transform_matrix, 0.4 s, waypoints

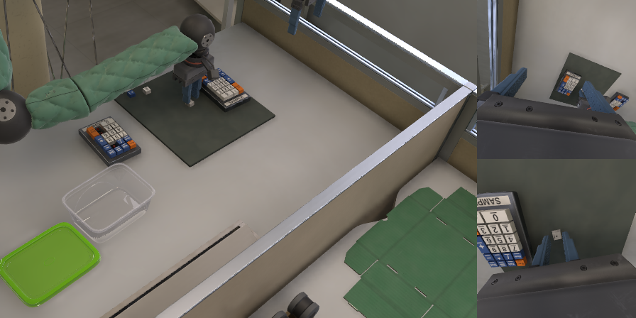R 638 54 39, 0 0 -100, -4 -100 0, 24. L 821 259 286, 0 0 -100, 0 -100 0, 110. Camera 1389 -928 1088, -35 61 -72, 78 61 13
right matrix: 0.999 -0.037 0.001 0.638 -0.037 -0.999 -0.003 0.054 0.001 0.003 -1.000 0.039; gripper: 0.024
left matrix: 1.000 0.000 -0.002 0.821 0.000 -1.000 0.000 0.259 -0.002 0.000 -1.000 0.286; gripper: 0.110

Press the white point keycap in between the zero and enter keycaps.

right matrix: 1.000 -0.028 0.000 0.638 -0.028 -1.000 -0.004 0.053 0.001 0.004 -1.000 0.027; gripper: 0.019
left matrix: 1.000 0.000 -0.002 0.821 0.000 -1.000 0.002 0.259 -0.002 -0.002 -1.000 0.286
